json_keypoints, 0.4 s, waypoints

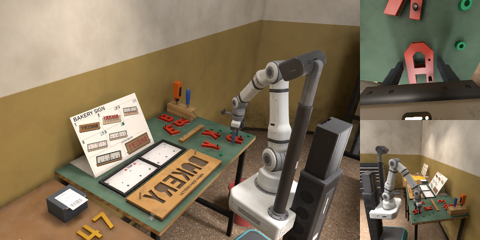R 412 -129 843, 0 0 -100, 46 -89 0, 74. Base. Camera -559 1229 1762, 65 -61 -45, -66 -75 6
{"arm": {"points": [412.5, -128.6, 963.1, 390.4, -87.1, 843.1, 433.6, -170.5, 843.1]}, "base": [0.0, 0.0, 0.000]}

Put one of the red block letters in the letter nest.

{"arm": {"points": [412.2, -127.7, 963.6, 396.3, -98.2, 843.6, 427.1, -157.7, 843.6]}}
